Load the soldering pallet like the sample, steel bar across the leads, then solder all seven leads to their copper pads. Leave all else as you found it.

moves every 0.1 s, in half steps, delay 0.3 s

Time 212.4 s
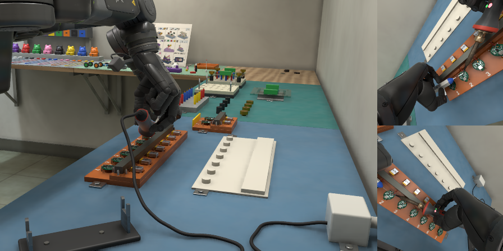C514 R480550450465593491593533483018t515528624i524560626m507561625r490543556l478542551e443492385 L484561499492596527403486521005t518469607i518442608m507456567r490459560l479460554e453491567

R497494499 L497494499
R496492497 L497488499
R498488497 L497488499
R496484493 L498488497
R493480479 L493486479503500498500
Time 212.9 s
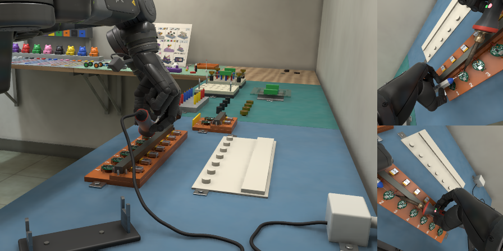C514 R480549450465593491593533483018t515528624i524560626m507561625r490543556l478542551e443492385 L483561499492596527403486521005t518469607i518442608m507456567r490459560l479460554e453491567

R488482463 L487484457506500499500e533480452
R486492451 L483490441508500498500e543480430
R486500451 L484500443510500497500
R490502469 L488502463
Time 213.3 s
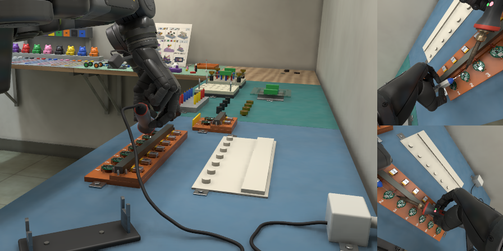C514 R480547449466593491593533483018t516528624i524560626m507561625r490543556l478542551e443490384 L483559498492596527403486521005t518469607i518442608m507456567r490459560l479460554e454490566

hold
R498498501 L498498501
R498498501
hold
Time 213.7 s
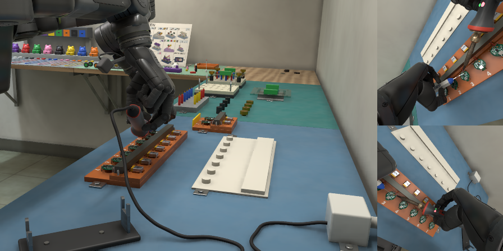C514 R478547440466593491593533483018t516528624i524560626m507561625r490543556l478542551e440490376 L481558487494594533403487520005t518469607i518442608m507456567r490459560l479460554e462487553

Rt502525492i497486495
hold
hold
hold
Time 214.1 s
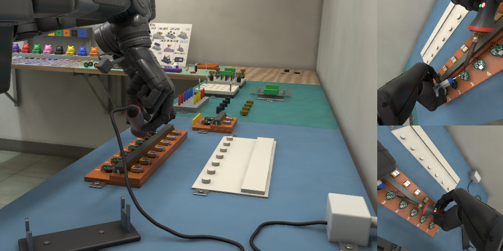C514 R478547440466593490593533483018t516528624i524560626m507561625r490543556l478542551e440490376 L481558488494594533403487520005t518469607i518442608m507456567r490459560l479460554e462487553

R497502499
R495506498 L499500498
R495508498
R496506497
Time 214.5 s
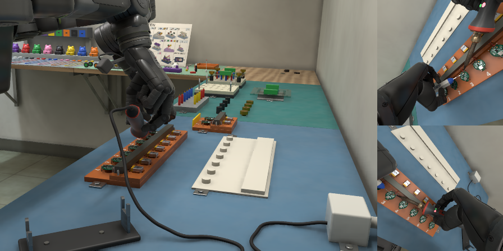C514 R478547440465593491593533483018t515528624i524560626m507561625r490543556l478542551e440490376 L481558488494594533403487520005t518469607i518442608m507456567r490459560l479460554e462487553

R498504497
R498502497
R498500497
hold
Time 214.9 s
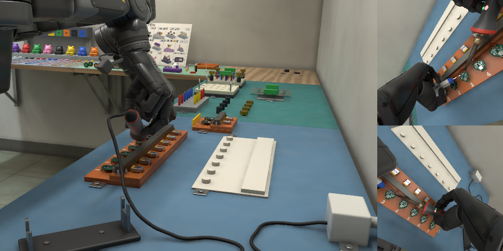C514 R477549440465593491593533483018t515528624i524560626m507561625r490543556l478542551e440491375 L481559488494594533403487520005t518469607i518442608m507456567r490459560l479460554e462488553

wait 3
L497500499
L498502501
L498502501
hold
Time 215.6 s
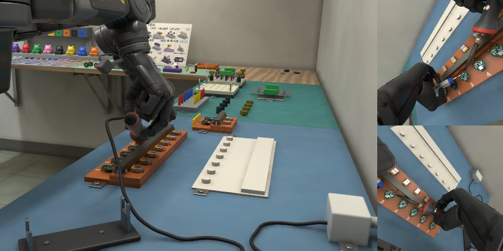C514 R477549440465593491593533483018t515528624i524560626m507561625r490543556l478542551e440492375 L481559488494594533403487520005t518469607i518442608m507456567r490459560l479460554e462488553

L497500499
hold
L497500499
hold
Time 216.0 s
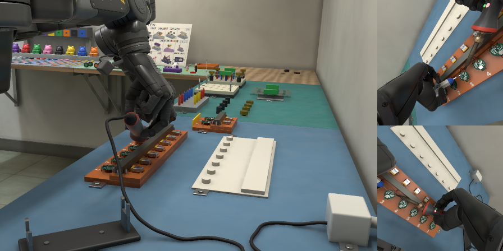C514 R477549440465593491593533483018t515528624i524560626m507561625r490543556l478542551e440492375 L481559488494594533403487520005t518469607i518442608m507456567r490459560l479460554e462488554

hold
hold
L499498498
hold
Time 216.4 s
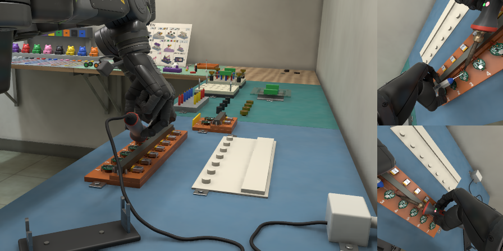C514 R477549440465593491593533483018t515528624i524560626m507561625r490543556l478542551e440492375 L481560488494594533403487520005t518469607i518442608m507456567r490459560l479460554e462488553

Rt501524491i498487495
hold
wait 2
L497498499
L497500499
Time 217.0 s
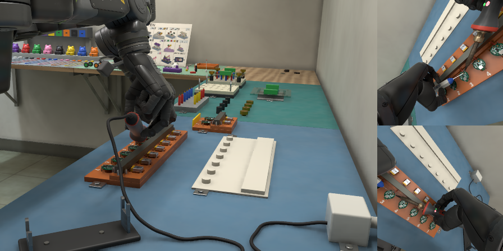C514 R477549440465593491593533483018t515528624i524560626m507561625r490543556l478542551e440492375 L481560488494594533403487520005t518469607i518442608m507456567r490459560l479460554e462488553

hold
hold
hold
hold
hold
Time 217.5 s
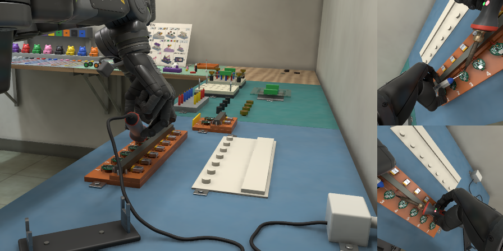C514 R477549440465593491593533483018t515528624i524560626m507561625r490543556l478542551e440492375 L481560488494594533403487520005t518469607i518442608m507456567r490459560l479460554e462489553

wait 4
Rt502524492m498488495 L497494499
L497490499
L497490499
L500492500
hold
hold
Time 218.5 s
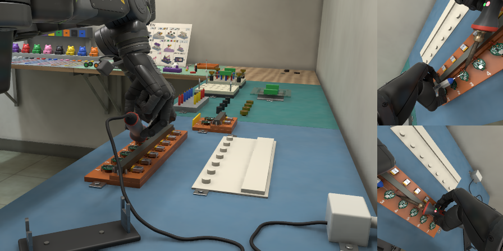C514 R477549440465593491593533483018t515528624i524560626m505561625r490543556l478542551e440492375 L481559488494594533403487520005t518469607i518442608m507456567r490459560l479460554e462488554

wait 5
L495498496
L495500496
L495502496
hold
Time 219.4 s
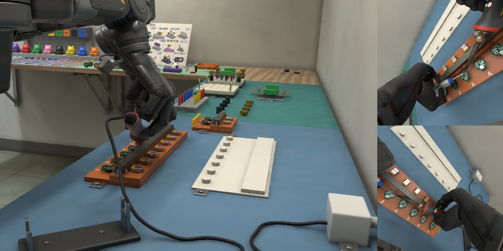C514 R477549440465593491593533483018t515528624i524560626m505561625r490543556l478542551e440492375 L481559488494594533403487520005t518469607i518442608m507456567r490459560l479460554e462488554

L497500499
L498500501
hold
hold
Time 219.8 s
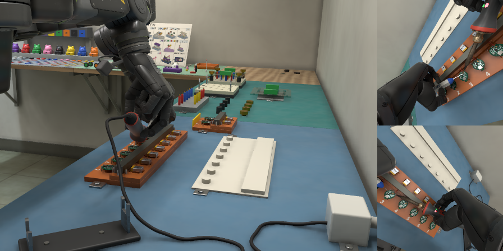C514 R477549440465593491593533483018t515528624i524560626m505561625r490543556l478542551e440492375 L481559488494594533403487520005t518469607i518442608m507456567r490459560l479460554e462488553

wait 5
R497496499 L499494498
R497492499t501524492 L499490498
R498488497 L497488499
R498484497 L497490499
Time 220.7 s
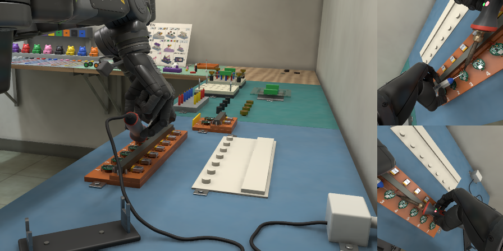C514 R477549440465593491593533483018t515528624i524560626m505561625r490543556l478542551e440492375 L481560488494594533403487520005t518469607i518442608m507456567r490459560l479460554e462488553

R497486499
R496488505 L498496497
hold
R498496501
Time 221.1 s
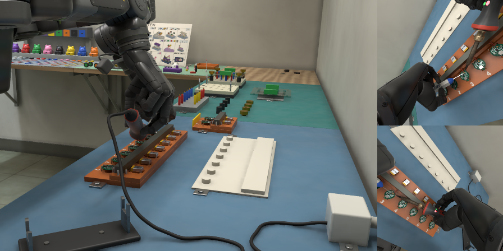C514 R477548439466593491593533483018t514528624i524560626m505561625r490543556l478542551e440491375 L481558488494594533403487520005t518469607i518442608m507456567r490459560l479460554e462488554

hold
hold
hold
hold
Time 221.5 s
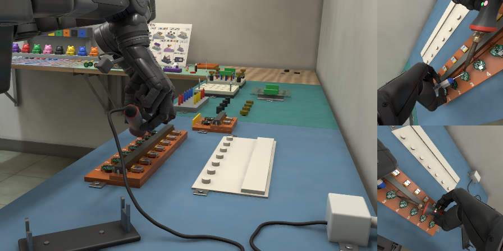C514 R477546440465593491593533483018t514528624i524560626m505561625r490543556l478542551e440490375 L481558488494594533403487520005t518469607i518442608m507456567r490459560l479460554e462488553

hold
R497506499 L497500499
R499512498
R499512498 L497500499
R499508498e500498500
R498504497
R498502497
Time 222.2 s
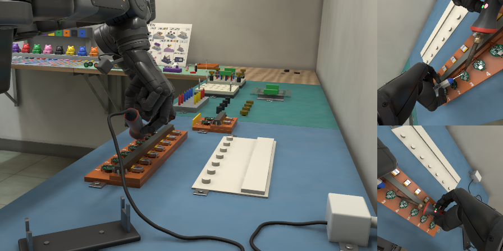C514 R477548440465593491593533483018t514528624i524560626m505561625r490543556l478542551e440491375 L481559488494594533403487520005t518469607i518442608m507456567r490459560l479460554e462488553

hold
L499498498
hold
hold
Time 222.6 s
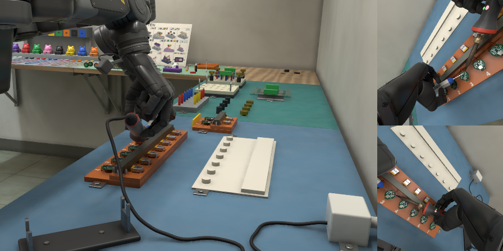C514 R477550440466593491593533483018t514528624i524560626m505561625r490543556l478542551e440491375 L481559488494594533403487520005t518469607i518442608m507456567r490459560l479460554e462488553

hold
L499500498
L500502500
L500502500
L499502498
Lt499498498i500502499m500500501r500500501
L497500499
